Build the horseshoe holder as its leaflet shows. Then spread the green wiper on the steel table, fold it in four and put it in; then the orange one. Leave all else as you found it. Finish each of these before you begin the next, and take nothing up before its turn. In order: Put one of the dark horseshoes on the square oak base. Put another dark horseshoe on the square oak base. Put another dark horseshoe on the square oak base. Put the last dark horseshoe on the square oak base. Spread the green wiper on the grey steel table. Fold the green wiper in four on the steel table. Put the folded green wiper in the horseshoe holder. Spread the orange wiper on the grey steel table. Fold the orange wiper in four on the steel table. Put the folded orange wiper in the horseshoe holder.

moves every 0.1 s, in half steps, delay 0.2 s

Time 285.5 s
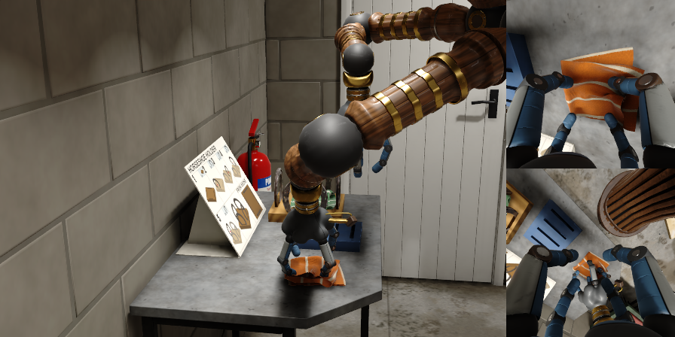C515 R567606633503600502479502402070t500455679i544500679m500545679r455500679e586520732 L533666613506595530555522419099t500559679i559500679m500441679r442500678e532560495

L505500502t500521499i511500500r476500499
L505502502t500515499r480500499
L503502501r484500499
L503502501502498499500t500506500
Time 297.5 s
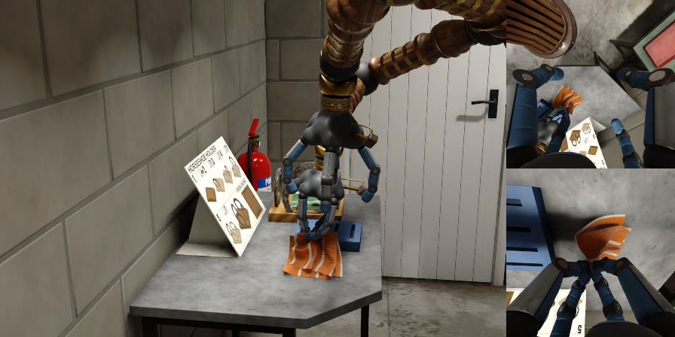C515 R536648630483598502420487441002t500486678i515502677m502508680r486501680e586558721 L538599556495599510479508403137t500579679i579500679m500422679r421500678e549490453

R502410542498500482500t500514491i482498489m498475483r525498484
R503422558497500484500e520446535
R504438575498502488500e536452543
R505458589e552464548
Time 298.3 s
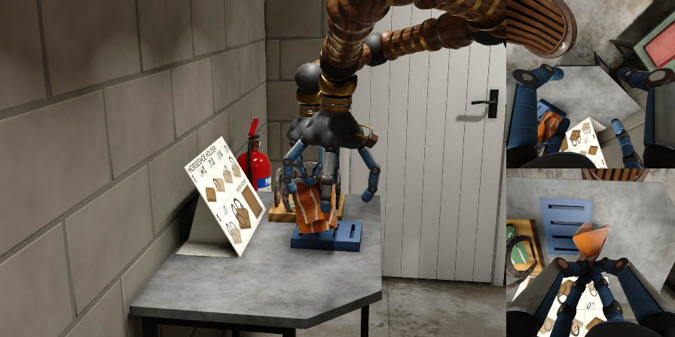C515 R537620658499600500418499443002t500487678i514502676m501508680r486501679e599537739 L538599556495599510479508403137t500579679i579500679m500422679r421500678e549490453

R503500601502502499500t500508496i491498496m499485491r515498492e558488529
R504498598t500509495i489498494m499483489r517498490e558486527
R504498598t500508496i491498495m499485491r515499492e552482522
R504498598503502501500i492498496m499486492r514499493
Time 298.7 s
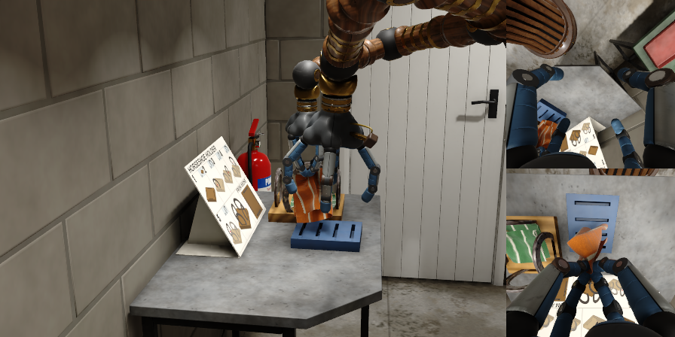C515 R537620680500600500417500444002t500486678i515502677m501508680r486501680e614533747 L538599556495599510479508403137t500579679i579500679m500422679r421500678e549490453

R503498596t500507496
R503498577t500509495i490498495m499484490r516499491
R504498554t500507496i492498496m499486492r514499492
R503498527i493498497m499487493r513499493
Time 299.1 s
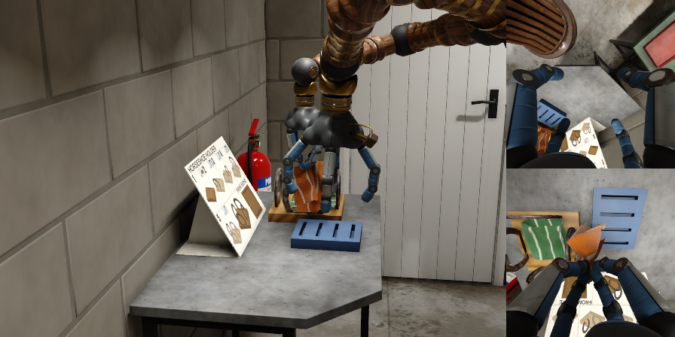C515 R538620702500600500417500445003t500486678i515502677m501508680r486501680e627531751 L538599556494599510479508403137t500579679i579500679m500422679r421500678e549490453

hold
Ri493498496
Rm498487492
hold
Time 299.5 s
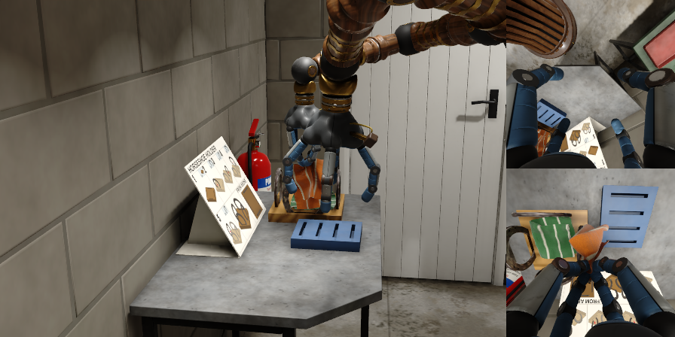C515 R538620707500600500417500445003t500486679i515501678m502508680r486501680e630530752 L538599556495599510479508403137t500579679i579500679m500422679r421500678e549490453

hold
R501498497
R501498496e491496499
Re491494499
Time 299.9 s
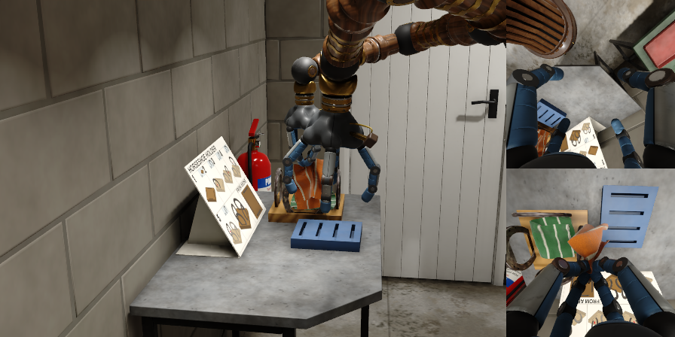C515 R538620707500600500417500445003t500486679i515501677m502508680r486501680e630530752 L538599556494599510479508403137t500579679i579500679m500422679r421500678e549490453

hold
hold
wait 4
R506506519
R511516545
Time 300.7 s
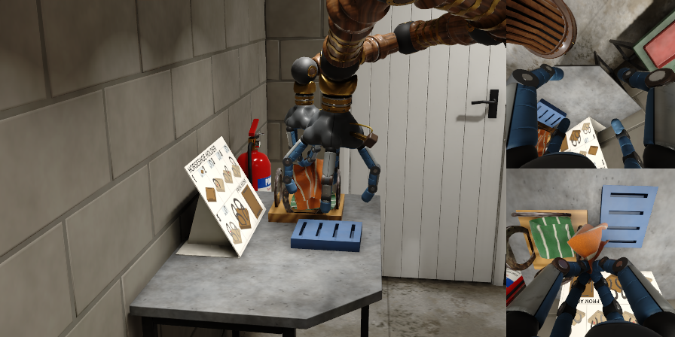C515 R538620707500600500417500445003t500486679i515501677m502508680r486501680e630529752 L538599556495599510479508403137t500579679i579500679m500422679r421500678e549490453

R517526568498500501500
R520534584e535512505
R520542582502500499500i492499496m498486492r514499492e524510502
R516548571506500500500t500509495i489499494m498484490r516499490
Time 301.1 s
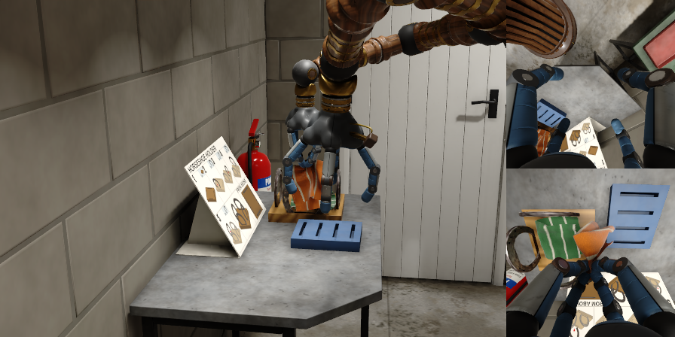C515 R539624715500600500417500445003t500486679i515501677m502508680r486501680e635531753 L538599556495599510479508403137t500579679i579500679m500422679r421500678e549490453

R513552557510500499500t500511494i487499493m498482488r519499489
R512554547512500498500t500512494i485498492m498480487r521499488
R508552537514500497500t500514492i483498490m498478485r523499486
R509548533516500499500t500515491i482498489m498475483r525499484e484514495
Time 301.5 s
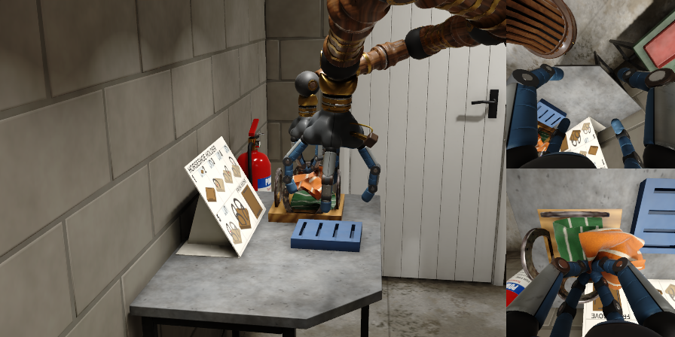C515 R543635732501600503417502444002t500486678i515502677m502508680r486501680e640534753 L538599556494599509479508403137t500579679i579500679m500422679r421500678e549490453

R511542532515502499500e484512495
R508536531510502499500e488512496
R507532527506500500500
R507526525504500501500t500513493i485498491m498479486r521499487
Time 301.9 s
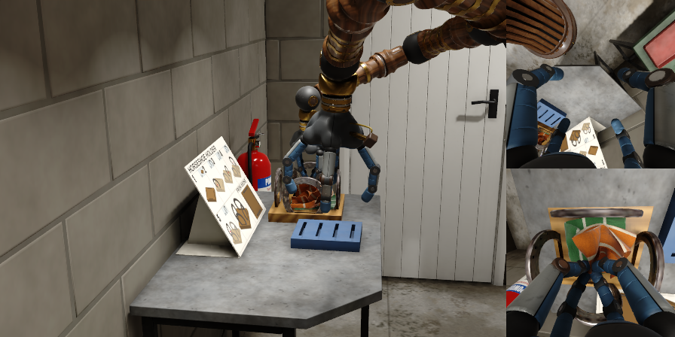C515 R545646741503599513417509445002t500486678i514502677m502508680r487501680e638538753 L538599556495599510479508403137t500579679i579500679m500422679r421500678e549490453

R507520521504500499500t500511494i487498493m498481488r519499489
R505512513t500507497i493498497m498487493r513499493
R502504506
R503500501
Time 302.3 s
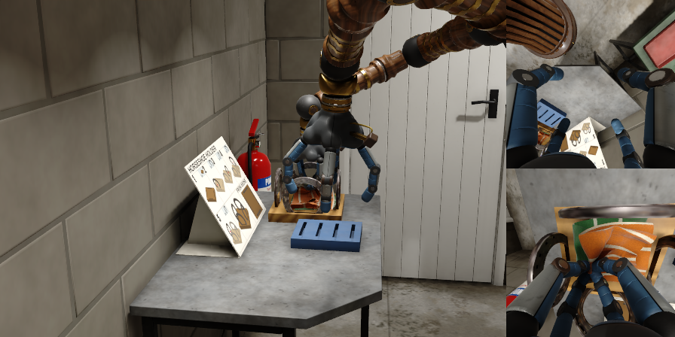C515 R546653747503599516417512446002t500486679i514502677m502508680r487501680e638540752 L538599556494599510479508403137t500579679i579500679m500422679r421500678e549490453

hold
hold
hold
hold
R501500497t500505497i494499497m498490494r511499494
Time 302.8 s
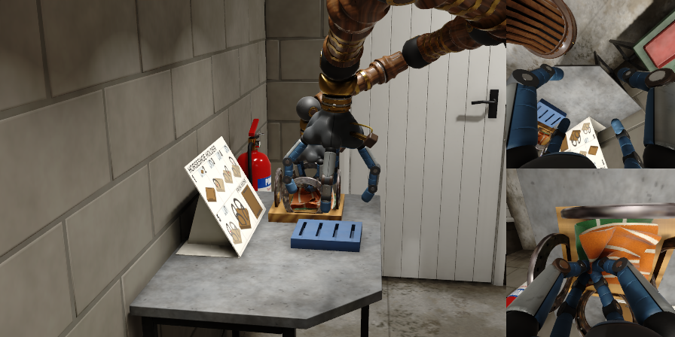C515 R546654748504599516417512446002t500486679i515501678m502508680r486501680e638541752 L538599556494599510479508403137t500579679i579500679m500422679r421500678e549490453

R501504497t500496499i503499499m498503497r499499497
R501506497t500486500i513499501m498521502r487499499
R501504497t500483500i516499501m499524501r482499499
R502502499m500521500
Rm500510499
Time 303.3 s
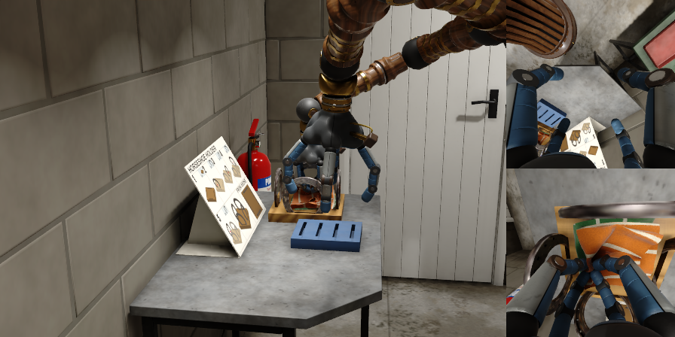C515 R546655748504599516417512446020t500478679i522501677m500517680r481500678e638542752 L538599556494599510479508403137t500579679i579500679m500422679r421500678e549490453

hold
Rm500501500
hold
R501494497
R501482496
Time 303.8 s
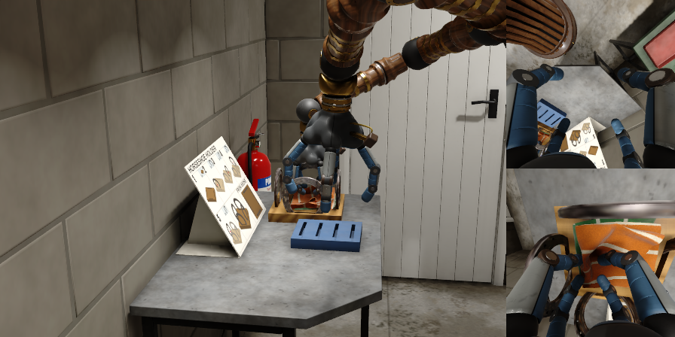C515 R546655748503599517417512446044t500468679i532500679m500532679r468500679e638542751 L538599556494599510479508403137t500579679i579500679m500422679r421500678e549490453

R502466493
R501448489e500470506
R500436487e496460508
R499426484498500501500
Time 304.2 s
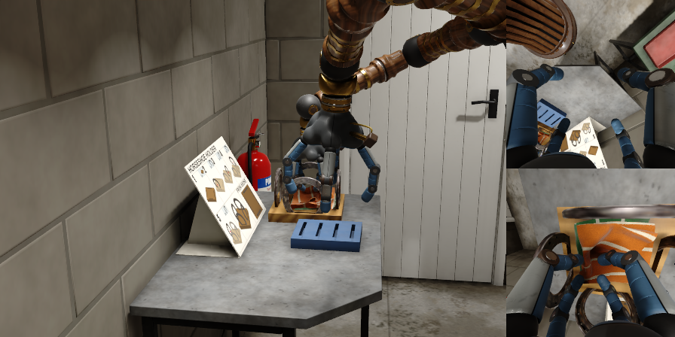C515 R546650748503599517417512446044t500468679i532500679m500532679r468500679e639540752 L538599556495599509479508403137t500579679i579500679m500422679r421500678e549490453

R497420478494500502500
R500410470488500502500
R505404466486500503500e520456508
R523402467488500502500e530450509
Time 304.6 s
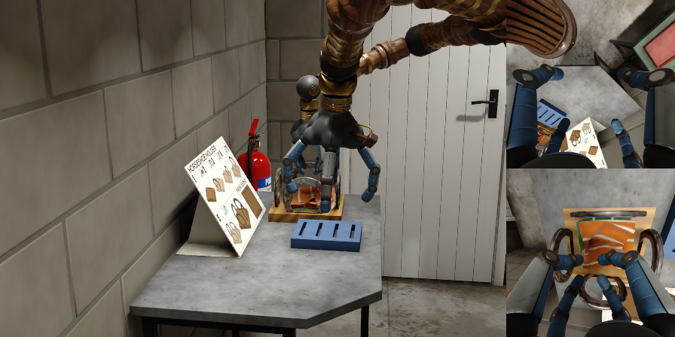C515 R545634744502599514417509446044t500468679i532500679m500532679r468500679e641531754 L538599556495599510479508403137t500579679i579500679m500422679r421500678e549490453

R540406467491500503500e547458507
R552410467492500503500e554460505
R559412469492500503500e560456503
R559416469492500503500e561458500 Le498504501
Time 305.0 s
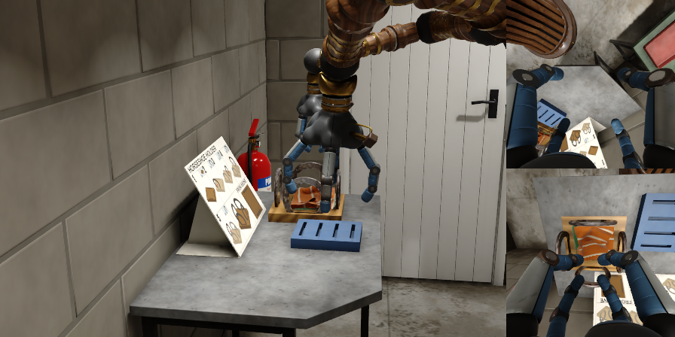C515 R551613736499600506417503445044t500468679i532500679m500532679r468500679e649521756 L538599556495599510479508403137t500579679i579500679m500422679r421500678e549490453

R557420470492500503500e560464496
R547432478e547468497 Le498496505
R534452482496500501500e530480496
R518474490e512490498
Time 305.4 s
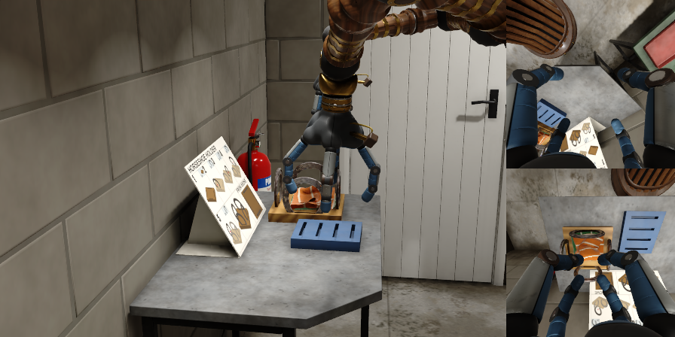C515 R563595730496600502417498445044t500468679i532500679m500532679r468500679e664511756 L538599556495599510479508403137t500579679i579500679m500422679r421500678e549490453

R507494496e500498500
hold
hold
R488514502501500497500t500497500i503500500m500503500r497500500
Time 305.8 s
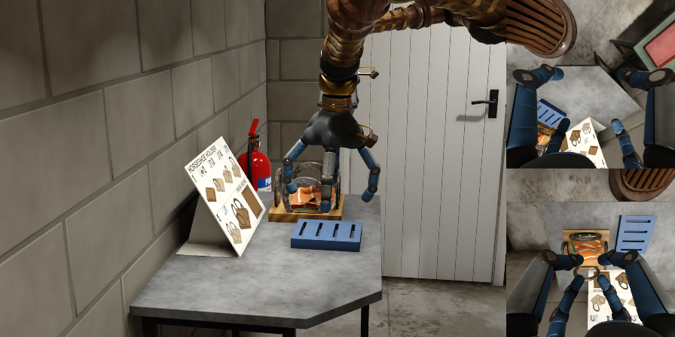C515 R566590728496600501417497445044t500468679i532500679m500532679r468500679e670508755 L538599556495599510479508403137t500579679i579500679m500422679r421500678e548489453

R475536508t500492500i508500500m500508500r492500500
R460558514503500497500
R450570519507500496500
R447576518507500496500e422534501
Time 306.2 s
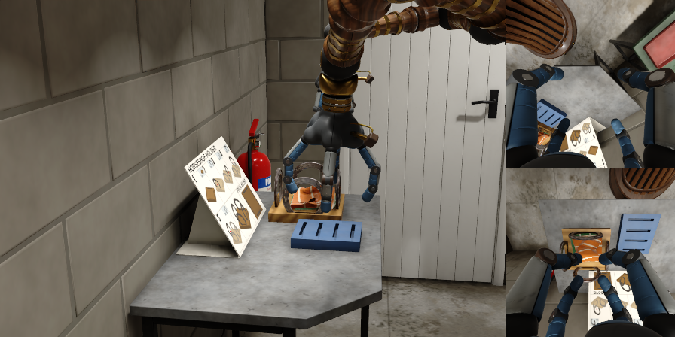C515 R563596730498600501416499445053t500463679i536500678m500536679r464500678e666511756 L538599556494599510479508403137t500579679i579500679m500422679r421500678e548489453

R449576517508500497500e430534499
R456578515508500497500e433538495
R466580512508500497500
R481580506508500499500
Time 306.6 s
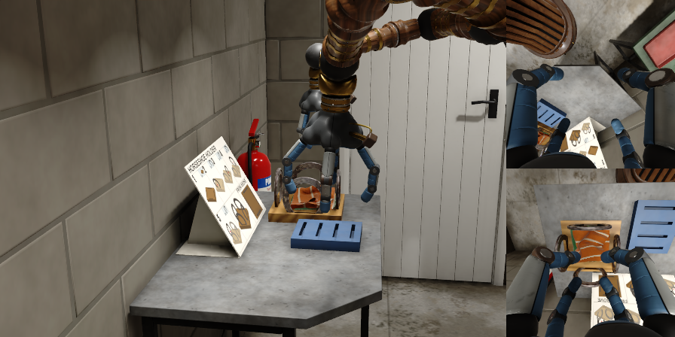C515 R551614735502600506417504445060t500460679i540500679m500540679r460500679e651519756 L538599556495599509479508403137t500579679i579500679m500422679r421500678e548489453

R494580502511500501500
R503578497511500501500e474538492
R506578494509500501500
R509574495506500500500
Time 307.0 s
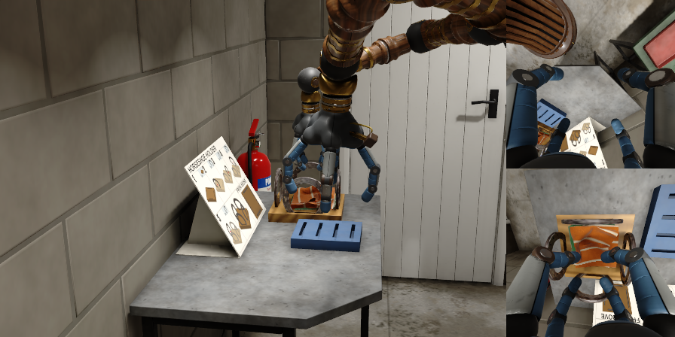C515 R547632737504599512417509446060t500460679i540500679m500540679r460500679e641529754 L538599556494599509479508403137t500579679i579500679m500422679r421500678e549489453

R509568495506500500500
R509558495
R511546494e491526492
R508532497
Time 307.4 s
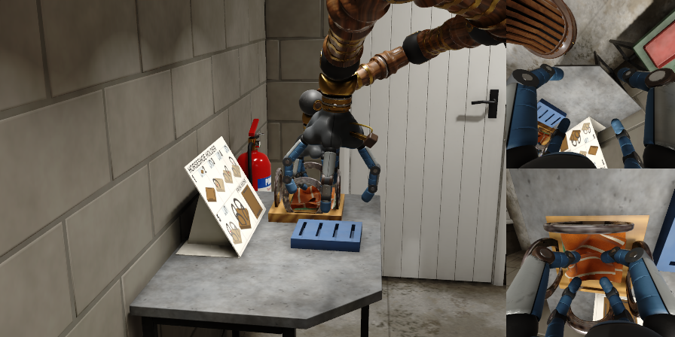C515 R548648736504599516417512446060t500460679i540500679m500540679r460500679e638537753 L538599556494599510479508403137t500579679i579500679m500422679r421500678e549489453

R503522497
R501514497
R502510499
hold
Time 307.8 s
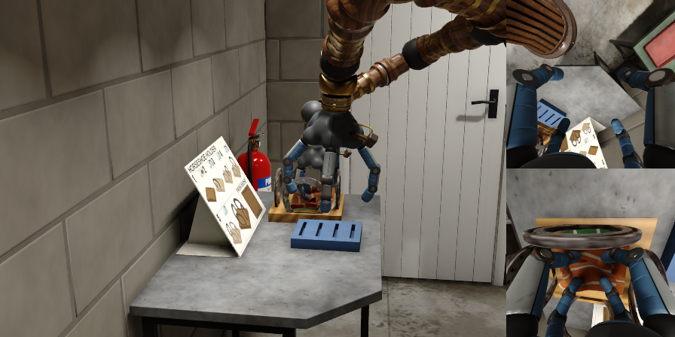C515 R549656736504599516417512446060t500460679i540500679m500540679r460500679e638542751 L538599556494599510479508403137t500579679i579500679m500422679r421500678e549489453

hold
hold
R500500500t500494500i506500500m500506500r494500500
R501502502t500488500i512500500m500511500r489500500
R501500502t500484500i516500500m500516500r484500500
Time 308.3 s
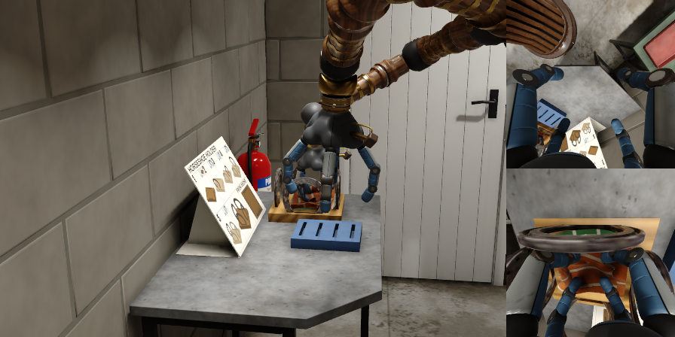C515 R549657736504599516417512446060t500460679i540500679m500540679r460500679e638543751 L538599556494599510479508403137t500579679i579500679m500422679r421500678e549489453

R501498504t500483500i518500500m500518500r482500500
R499498504t500483500i518500500m500519500r482500500
R499498503
R501496502t500493500
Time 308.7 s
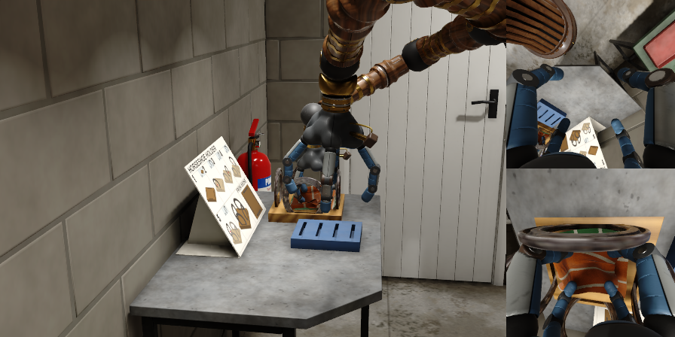C515 R549657737504599516417512446097t500441679i558500679m500558679r442500679e638543751 L538599556495599510479508403137t500579679i579500679m500422679r421500678e549489453

R501496502i504500500m500504499
R499498504i503500500m500503499
R499498504t500498500i502500500m500503500
Ri501500500
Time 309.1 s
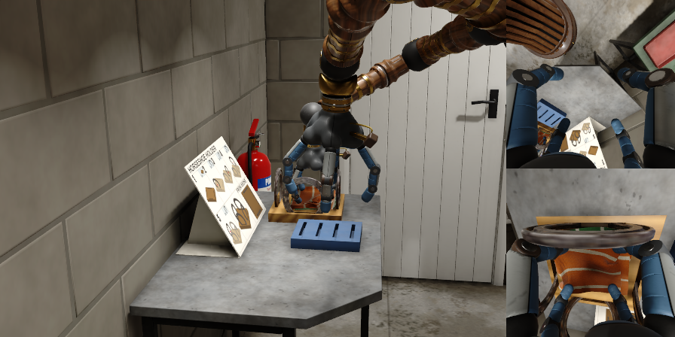C515 R549657738504599516417512446115t500433679i567500679m500567679r433500679e638543751 L538599556494599510479508403137t500579679i579500679m500422679r421500678e549489453

R501496502
R499496504
R499496504
R501498502
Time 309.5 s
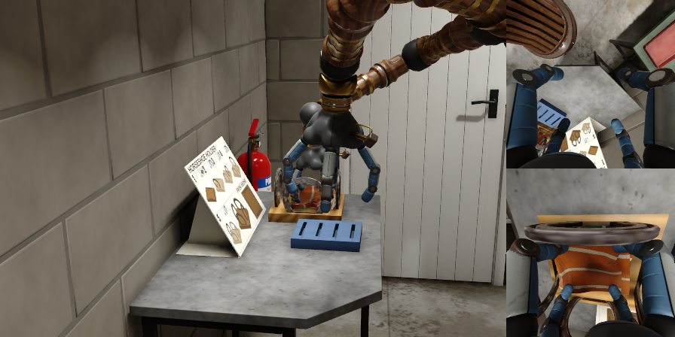C515 R548657739504599516417512446117t500432679i568500679m500569679r433500679e638543751 L538599556494599510479508403137t500579679i579500679m500422679r421500678e549489453

R501498502m500499500
R499498504t500501500
R499496504
R501496502
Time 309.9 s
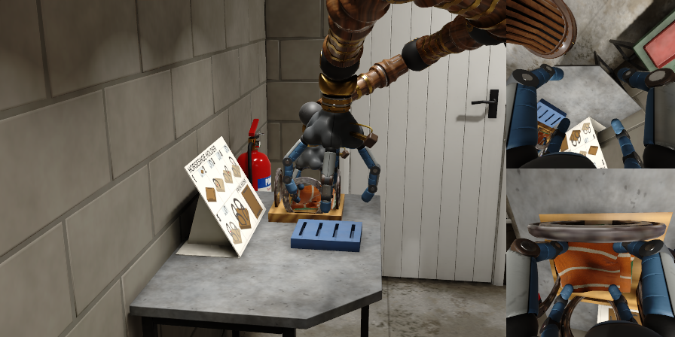C515 R548657740504599516417512446118t500432679i568500679m500569679r433500679e638543751 L538599556494599510479508403137t500579679i579500679m500422679r421500678e549489453

R501496502
R501488502
R500478500
R501470497
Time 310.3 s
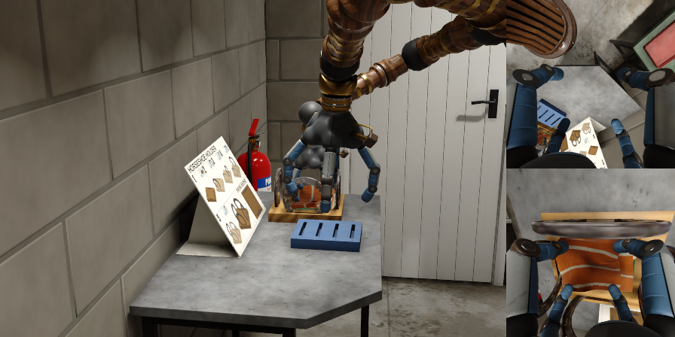C515 R548656741504599516417512446116t500432679i568500679m500568679r433500679e638543751 L538599556494599510479508403137t500579679i579500679m500422679r421500678e549489453

R503460497e496474506
R502444499e496464508
R502428499e501460508
R501418497e503458508
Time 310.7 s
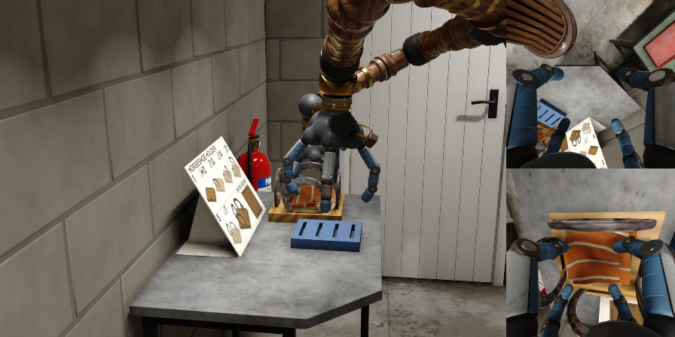C515 R548649741504599517417512446116t500432679i568500679m500568679r433500679e638539752 L538599556495599510479508403137t500579679i579500679m500422679r421500678e549489453

R501416497e503452508
R503414497
R509414495
R522414484494500502500
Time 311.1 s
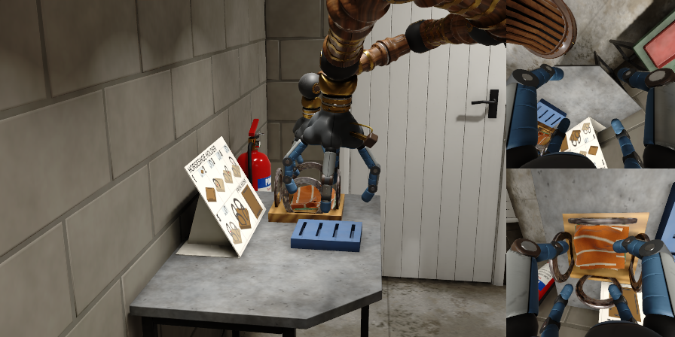C515 R548631741503599517417512446116t500432679i568500679m500568679r433500679e641528754 L538599556495599510479508403137t500579679i579500679m500422679r421500678e549489453

R538412474491500503500e549458507
R547412469487498505500e554454505
R550414468487498505500
R550416466487498505500
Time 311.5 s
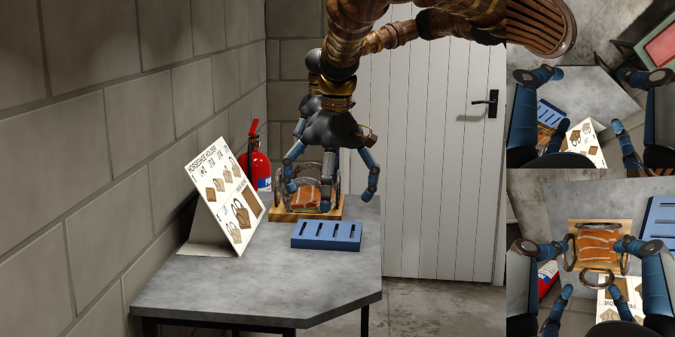C515 R553612737501599512417508445116t500432679i568500679m500568679r433500679e649518756 L538599556495599510479508403137t500579679i579500679m500422679r421500678e549489453

R548418467486498503500
R540434474488500502500
R527452480492500503500e530478496
R513476489
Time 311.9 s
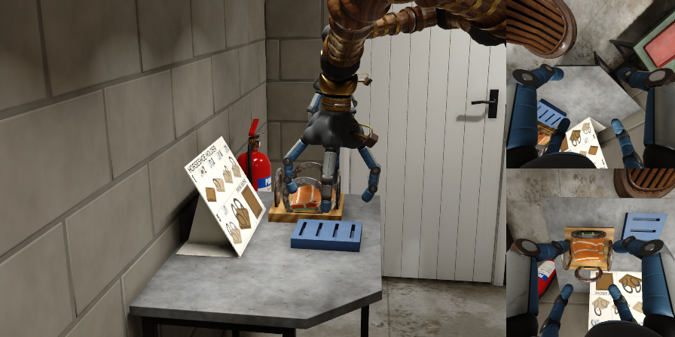C515 R563594730497600503417500444116t500432679i568500679m500568679r433500679e664510756 L538599556494599510479508403137t500579679i579500679m500422679r421500678e549489453

R505492496497500499500
hold
hold
hold
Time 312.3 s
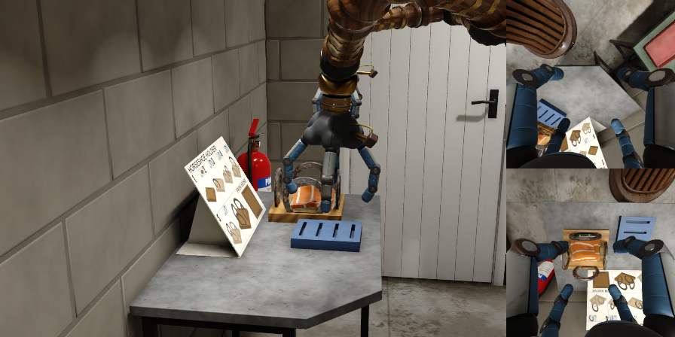C515 R566590729497600501417498444116t500432679i568500679m500568679r433500679e668507755 L538599556495599510479508403137t500579679i579500679m500422679r421500678e549489453

hold
hold
hold
hold
hold
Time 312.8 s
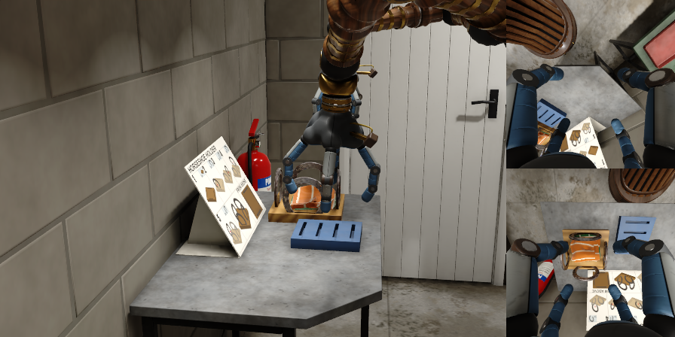C515 R566590729497600500417498444116t500432679i568500679m500568679r433500679e668507755 L538599556494599510479508403137t500579679i579500679m500422679r421500678e549489453

hold
hold
hold
hold
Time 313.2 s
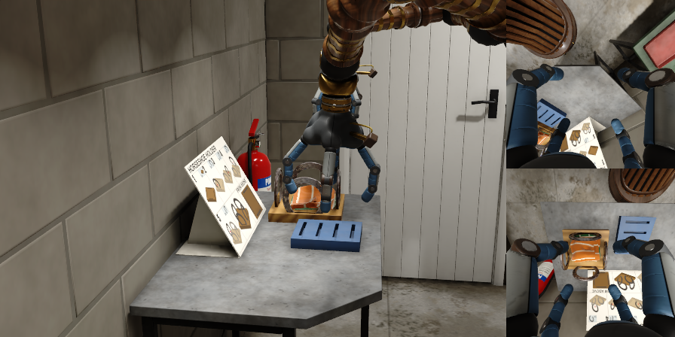C515 R566590729497600500417498444116t500432679i568500679m500568679r433500679e668507755 L538599556495599509479508403137t500579679i579500679m500422679r421500678e549489453

hold
hold
hold
hold
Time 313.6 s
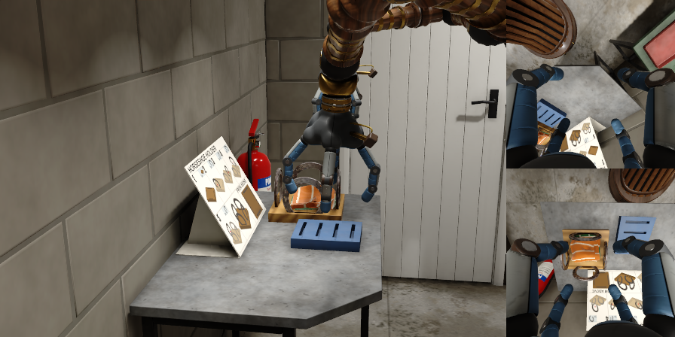C515 R566590729497600500417498444116t500432679i568500679m500568679r433500679e668507755 L538599556494599510479508403137t500579679i579500679m500422679r421500678e549489453

done
